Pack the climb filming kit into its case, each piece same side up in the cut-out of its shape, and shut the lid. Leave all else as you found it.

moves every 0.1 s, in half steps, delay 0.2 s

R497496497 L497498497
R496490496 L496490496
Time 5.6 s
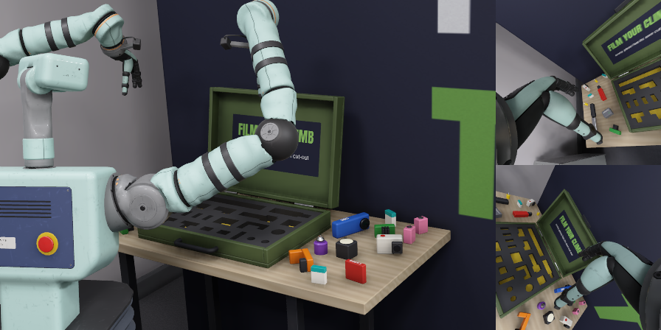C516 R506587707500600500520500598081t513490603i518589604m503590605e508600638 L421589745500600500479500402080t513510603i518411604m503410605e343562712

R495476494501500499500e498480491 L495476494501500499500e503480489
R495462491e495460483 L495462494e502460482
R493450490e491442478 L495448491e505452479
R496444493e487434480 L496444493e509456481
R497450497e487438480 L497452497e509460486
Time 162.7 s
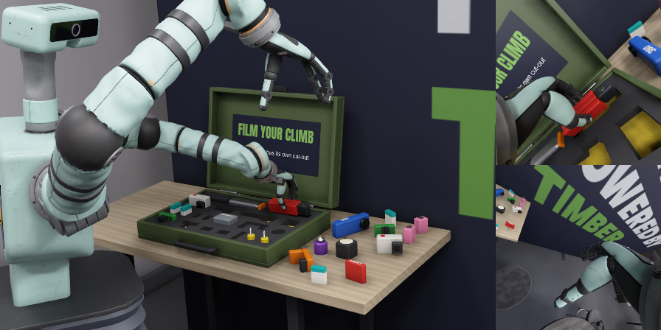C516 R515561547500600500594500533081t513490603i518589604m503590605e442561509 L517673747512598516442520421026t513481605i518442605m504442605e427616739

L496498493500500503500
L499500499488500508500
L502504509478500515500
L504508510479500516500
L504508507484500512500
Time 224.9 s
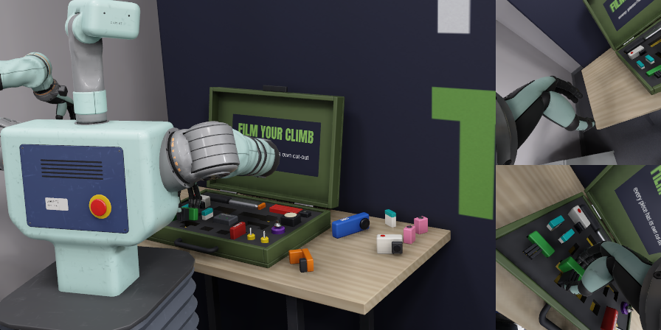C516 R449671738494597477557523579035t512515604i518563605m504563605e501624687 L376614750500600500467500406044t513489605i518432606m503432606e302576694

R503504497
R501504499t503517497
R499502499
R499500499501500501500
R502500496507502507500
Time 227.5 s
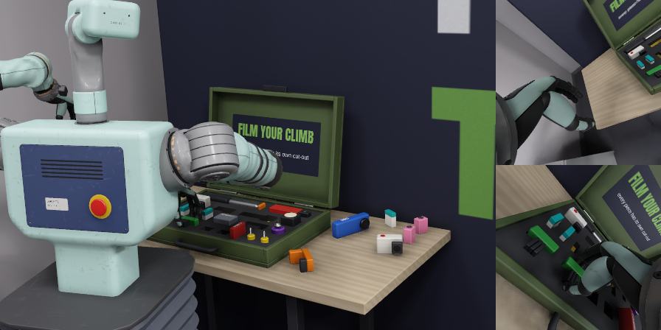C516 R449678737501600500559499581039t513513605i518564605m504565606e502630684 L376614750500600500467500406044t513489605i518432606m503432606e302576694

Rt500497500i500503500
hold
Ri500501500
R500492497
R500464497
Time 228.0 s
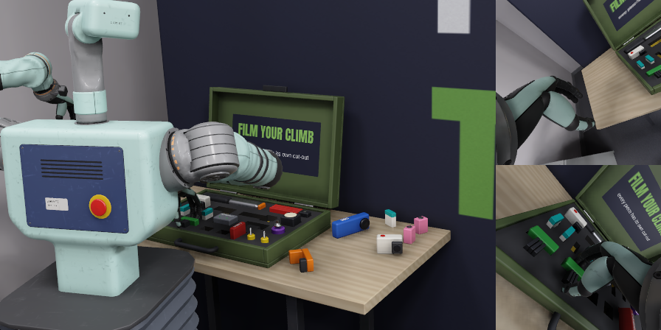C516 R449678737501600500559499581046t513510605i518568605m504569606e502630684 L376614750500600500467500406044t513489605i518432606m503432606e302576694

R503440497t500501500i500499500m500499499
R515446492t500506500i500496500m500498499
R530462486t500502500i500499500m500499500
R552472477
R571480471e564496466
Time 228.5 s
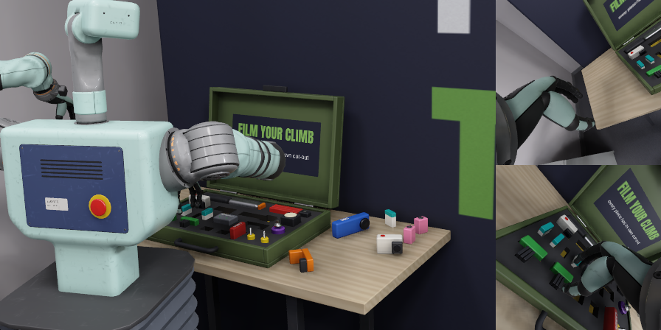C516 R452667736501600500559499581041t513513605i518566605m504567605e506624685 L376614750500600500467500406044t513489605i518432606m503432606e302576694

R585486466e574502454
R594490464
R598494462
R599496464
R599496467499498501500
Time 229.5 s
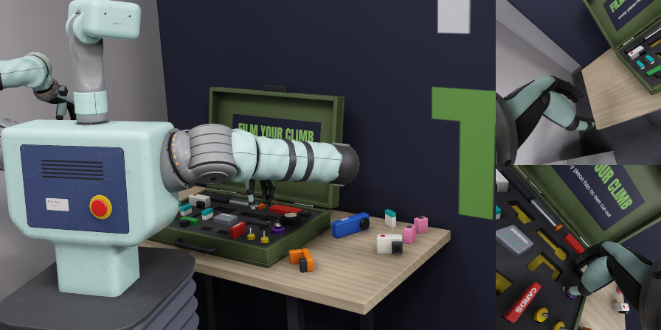C516 R504663719500600500558500581043t513512605i518567605m504567606e544618647 L376614750500600500467500406044t513489605i518432606m503432606e302576693

R600500477
R600504479501498499500
R600506479
R601508481
R603508485500500500500
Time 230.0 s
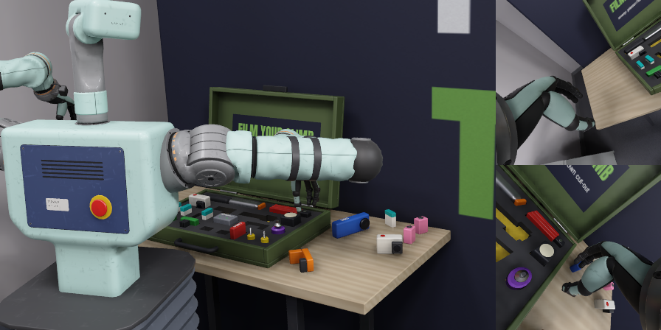C516 R532665713500600500557500582043t513512605i518567605m504567606e551610627 L376614750500600500467500406044t513489605i518432606m503432606e302576694

R601508487
R601508489
R601508492
R601508495
R599510496
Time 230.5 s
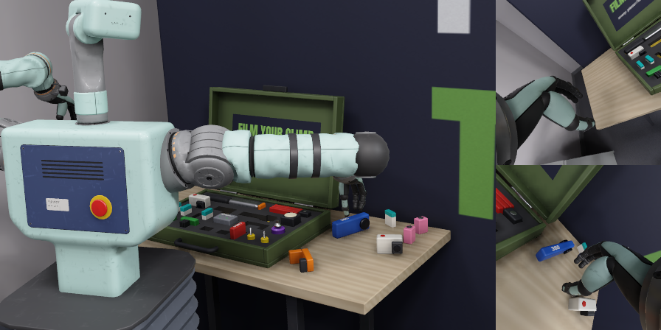C516 R561668710500600500557500582043t513512605i518567605m504567606e552605618 L376614750500600500467500406044t513489605i518432606m503432606e302576694

R594512499500498500500
R584516500
R569518502
R552520504
R532522503
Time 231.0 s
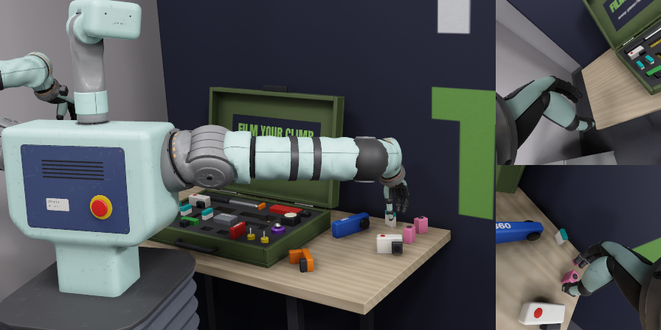C516 R586673710499600500556501583043t513512605i518567605m504567606e551610622 L376614750500600500467500406044t513489605i518432606m503432606e302576694

R516520499
R504510499
hold
hold
R499496499
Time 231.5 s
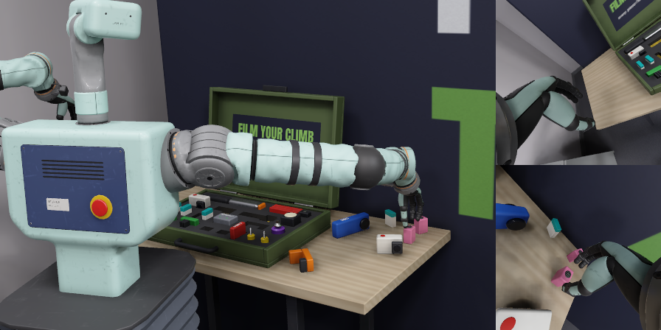C516 R591677711500600500556500583043t513512605i518567605m504567606e551614626 L376614749500600500467500406044t513489605i518432606m503432606e302576694

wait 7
R497496500
hold
hold
hold
R496508498501498499500
R494520500501496499500t500502500i500497500m500497500
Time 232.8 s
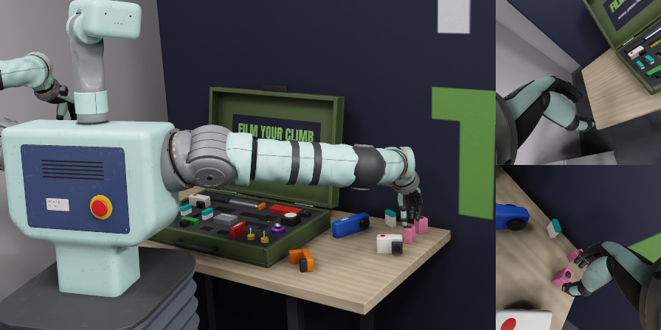C516 R591677711500600500556500583043t513512605i518567605m504567606e551614626 L376614750500600500467500406044t513489605i518432606m503432606e302576694

R497524500t500505500i500495500m500495500
R497522500500498500500i500495500m500495500
R499512499t500505500i500495500m500495500
Rt500504500i500495500m500495500
Rt500504500i500495500m500494500
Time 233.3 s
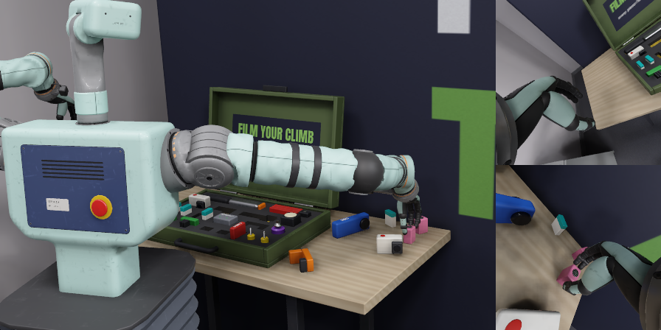C516 R590683711500600500555500584034t513516605i518562605m504563605e550617627 L376614750500600500467500406044t513489605i518432606m503432606e302576694

Rt500504500i500495500m500494500
Rt500501500i500499500m500499500
Rt500507499i500497499m500499499
Rt501512497i499494498m500498498
Rt501515496i499492498m500496498
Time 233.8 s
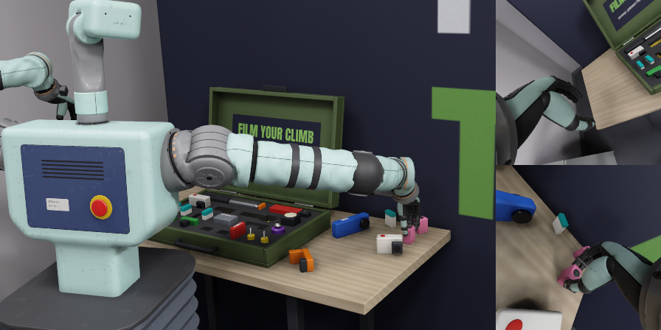C516 R591683711500600500555500584028t513518605i518558606m504558606e550617627 L376614750500600500467500406044t513489605i518432606m503432606e302576694

hold
Rt501514497i500490498m500494499
R499494499
R499484499m500494498
R496472498
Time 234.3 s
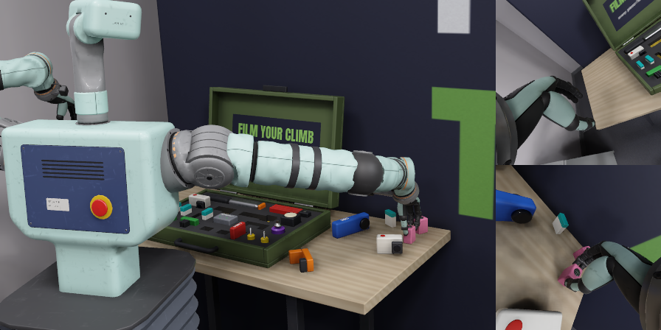C516 R591683711500600500555500584025t513520604i518558605m504558605e550617627 L376614750500600500467500406044t513489605i518432606m503432606e302576694

R482464498500494500500
R465460500499488501500e506470489
R442458499498480504500
R419458500500472506500
R406466501500466506500
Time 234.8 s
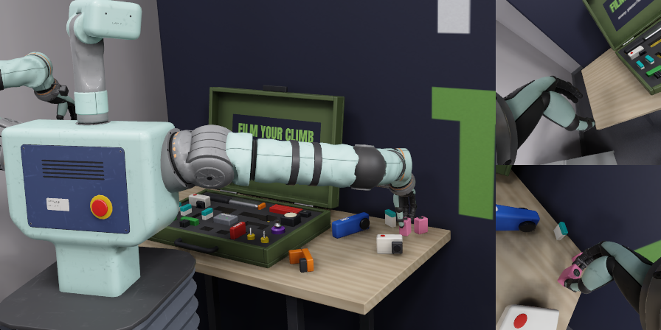C516 R587676711500600500551500586025t513519605i518557606m504557605e551612624 L376614750500600500467500406044t513489605i518432606m503432606e302576694

R398468504498464507500
R395470503498464507500
R394472505498462507500
R393474508495462507500
R393472510495462507500
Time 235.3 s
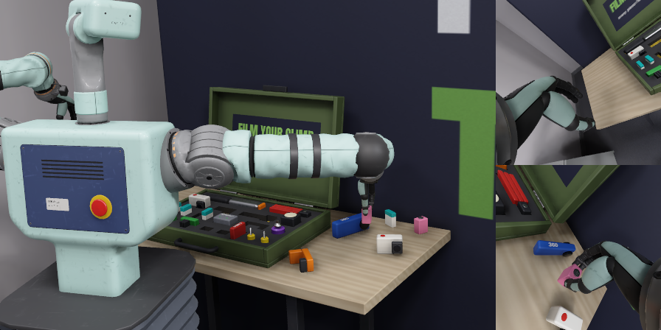C516 R558667712495600498519503598025t513519605i518557606m504557605e552605619 L376614750500600500467500406044t513489605i518432606m503432606e302576694

R393472513495462507500
R393472513497464506500
R393472513497464506500
R393474513495464507500
R393482516494464505500
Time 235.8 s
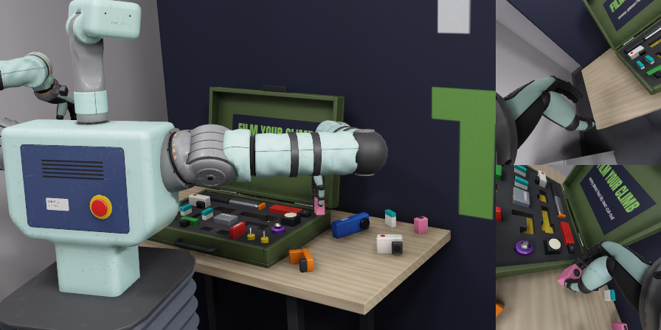C516 R529660715493599492483507598025t513519605i518557606m504557605e551606626 L376614750500600500467500406044t513489605i518432606m503432606e302576694

R393490519496464504500
R393494519496464504500
R393498519496464504500
R393502522496466504500
R394504523494466503500
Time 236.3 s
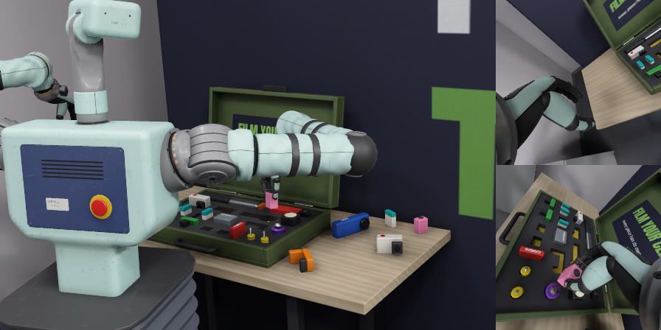C516 R502657719493599485453510588025t513519605i518557606m504557605e548611640 L376614750500600500467500406044t513489605i518432606m503432606e302576694

R398510522496466501500
R403518521496468501500
R417524519496474501500
R433526515497480503500
R453528510499486501500
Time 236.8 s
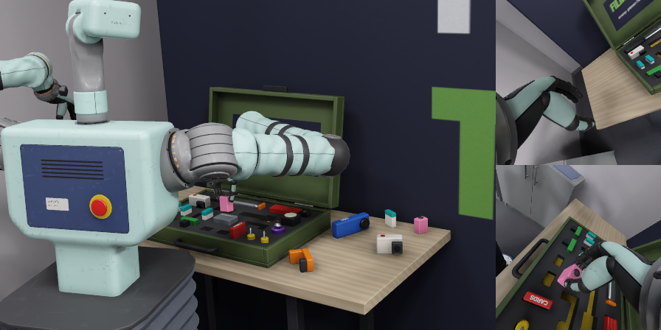C516 R471661726498597477425514565025t513519605i518557606m504557605e533619666 L376614750500600500467500406044t513489605i518432606m503432606e302576694

R470526506500490500500
R486522499
R497516497
R501506499
R501500499
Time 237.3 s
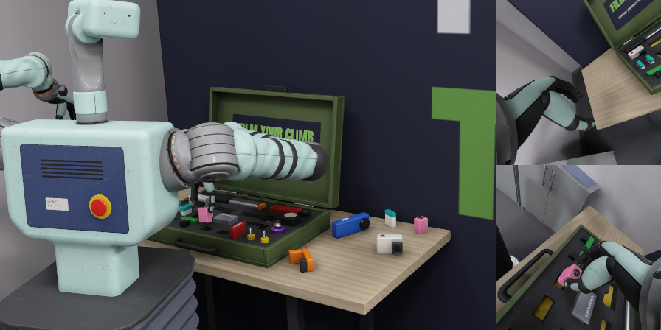C516 R462669729501597475419515557025t513519605i518557606m504557605e527624671 L376614750500600500467500406044t513489605i518432606m503432606e302576693

hold
Rt500515496m500496499
hold
hold
R502498496
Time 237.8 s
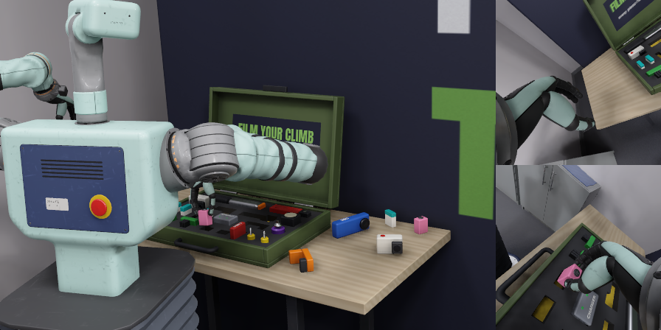C516 R462670729500597475419515557025t512520604i518557606m504558605e527624671 L376614750500600500467500406044t513489605i518432606m503432606e302576693

R504498496
hold
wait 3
Rt502514496
hold
hold
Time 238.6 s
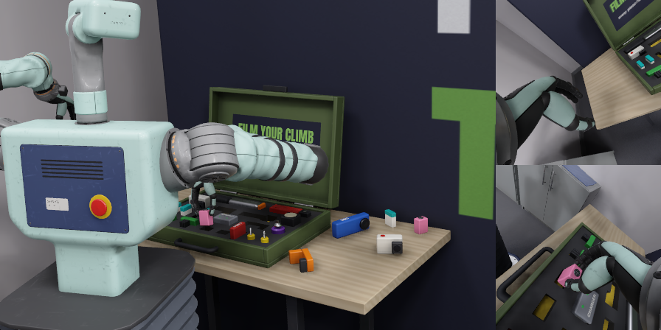C516 R462670729500597475419515557025t512520604i518557606m504558606e527624670 L376614750500600500467500406044t513489605i518432606m503432606e302576693

R500500497500502503500
R500504497
R501506499500502503500
R501506499
R501502499
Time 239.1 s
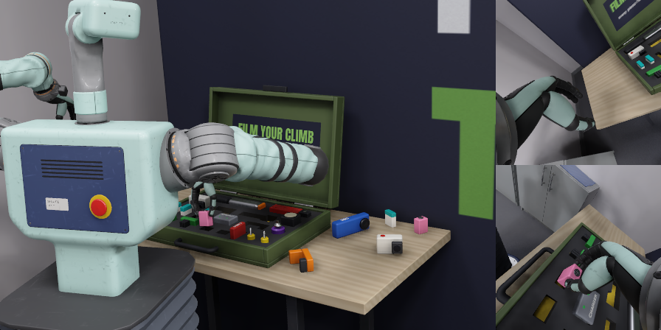C516 R462671729499597475420514558025t512520604i518557606m504558605e527625670 L376614750500600500467500406044t513489605i518432606m503432606e302576693

R501500501503500500500
R502502496513500499500
R501506486526500498500
R501510483530500500500
R501512483525500501500
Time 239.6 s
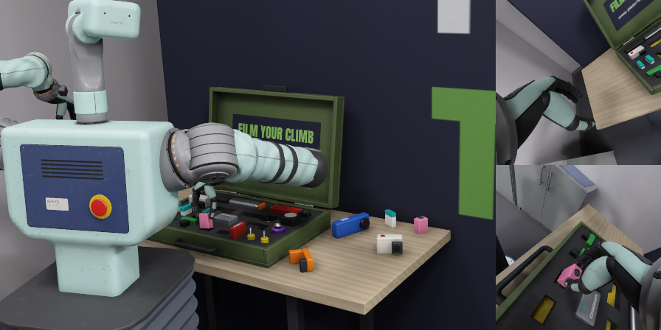C516 R462673729498598482420510559025t512520604i518557606m504558606e529628666 L376614750500600500467500406044t513489605i518432606m503432606e302576693

R502512487517500501500
R500510494511500501500
R500504497
hold
R500498497
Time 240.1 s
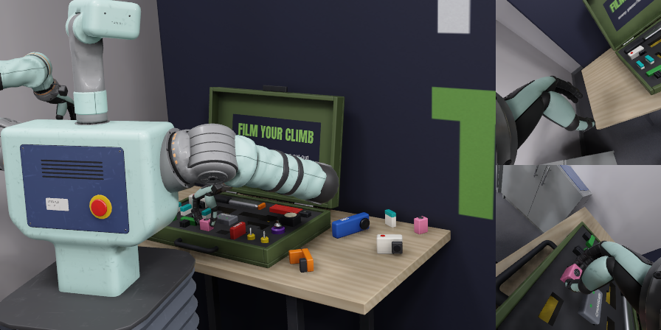C516 R462676727498600500420498560025t512520604i518557606m504558605e531633660 L376614750500600500467500406044t513489605i518432606m503432606e302576694

hold
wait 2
Rt501507499i500495499m500497499
Rt500501500i500499500m500499500
Rt500499500i500501500m500501500
Rt500499500i500502500m500502500
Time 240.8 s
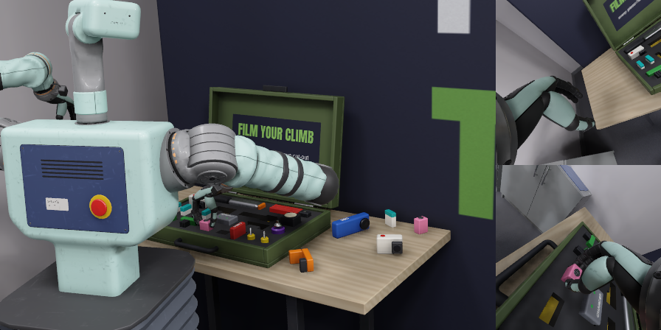C516 R462677727498600500420498560026t512519604i518557606m504558606e531633660 L376614750500600500467500406044t513489605i518432606m503432606e302576694

Rt500498500i500503500m500503500
Rt500498500i500503500m500503500
Rt500497500i500503500m500504500
Rt500498500i500504500
hold
Ri500501500
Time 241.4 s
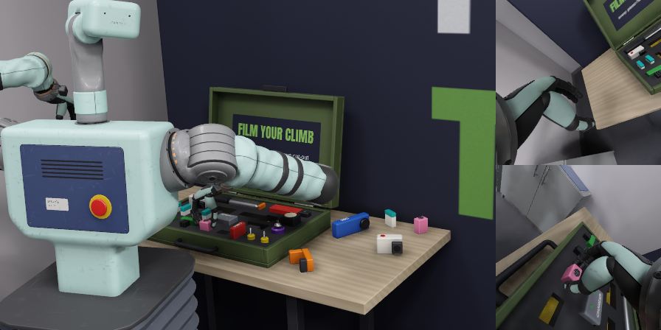C516 R462676727498600500420498560034t512515604i518562606m504563606e531633660 L376614750500600500467500406044t513489605i518432606m503432606e302576694

R500482497
R500456497
R507446493500502500500t501495500i500505500m500505500
R518456484500506500500t501490500i500510500m500510500
R537468472500514500500t500485500i500515499m500515499
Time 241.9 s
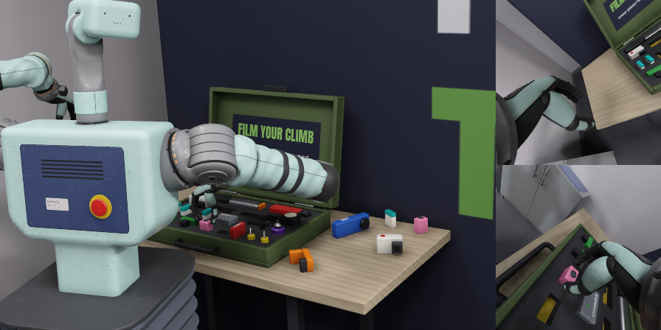C516 R462671727498600500420498560037t512515604i518564606m504564606e533629661 L376614750500600500467500406044t513489605i518432606m503432606e302576694

R557476459500522500500t500483500i500517500m500517500
R571484447500526500500t500486500i499511500m500514500
R579492439499530499500i500507499
R584494438499532499500
R585496436499532499500i500503499
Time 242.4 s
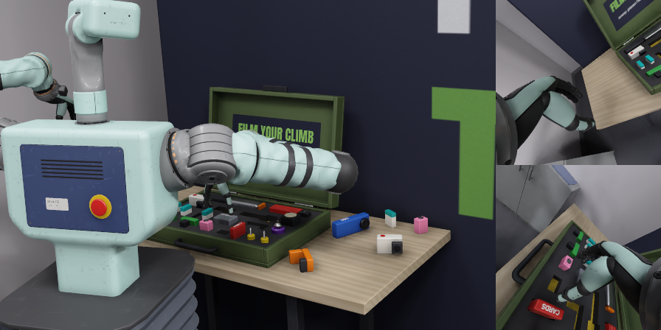C516 R476664716498600501433498574079t513494605i518585606m503585606e545621643 L376614750500600500467500406044t513489605i518432606m503432606e302576693

R585498436499532499500t500499500
R584498438499532499500
R584498438499532499500
R582498436499532499500
R578510440499530499500
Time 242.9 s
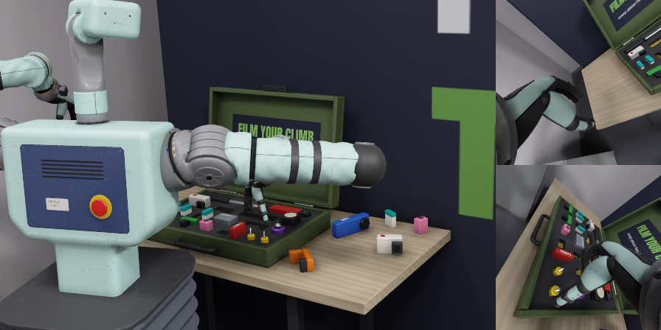C516 R500664699499600501459499591081t513492604i518585606m503587606e552606615 L376614750500600500467500406044t513489605i518432606m503432606e302576694

R569532448499528499500
R559546458499522499500
R543550467499516499500
R528546477500512500500
R515538487
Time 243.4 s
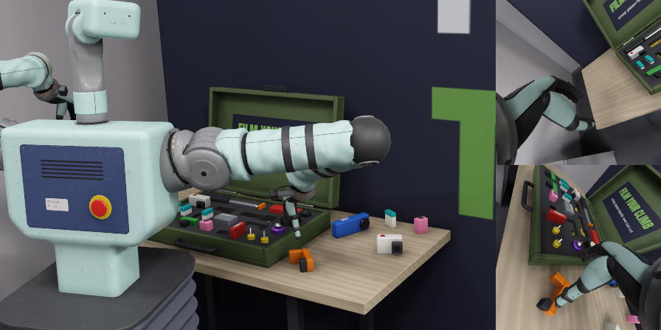C516 R519672685500600500483500599081t513492604i518585606m503587606e550594602 L376614749500600500467500406044t513489605i518432606m503432606e302576694

R506524492500502497500
R502508496500502497500
hold
hold
hold
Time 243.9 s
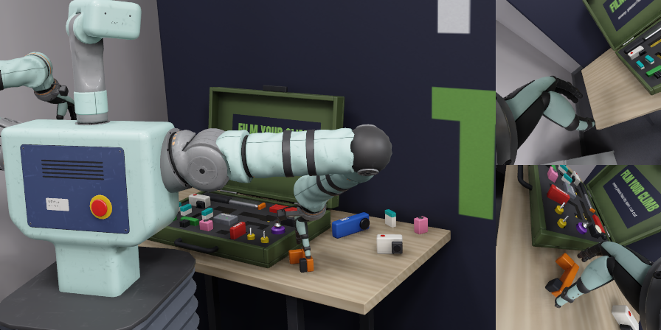C516 R523679683500600500488500599081t513492604i518585606m503587606e550598601 L376614750500600500467500406044t513489605i518432606m503432606e302576694

hold
R497496500
hold
R497498500
hold
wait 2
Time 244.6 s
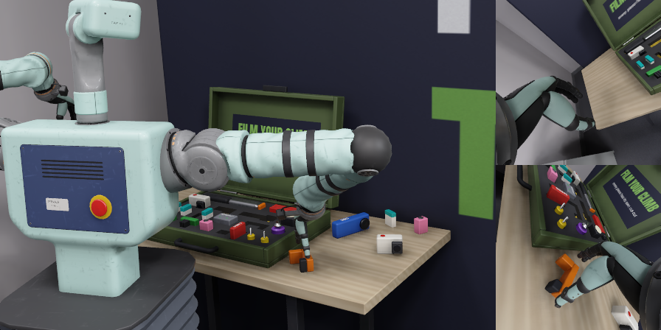C516 R522679683500600500488500599081t513492604i518585606m503587606e550599601 L376614750500600500467500406044t513489605i518432606m503432606e302576694

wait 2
R500510497
R500522497t500502501i500499500m500498500
R499522499t500504501i500497500m500496500
R499516499t500505501i500498500
R499508499t500505500i500502499m500496500
